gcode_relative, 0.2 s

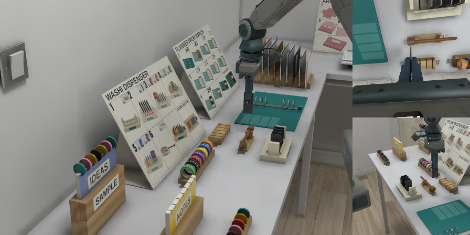R 471 -215 934, 1 0 -100, 18 98 0, 2. Camera 428 1382 1515, 16 -91 -38, -98 -17 -1

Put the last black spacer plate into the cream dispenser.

G91 G1 X-42.2 Y18.8 Z-1.8 A0.0 B0.0 C0.0 S0.0
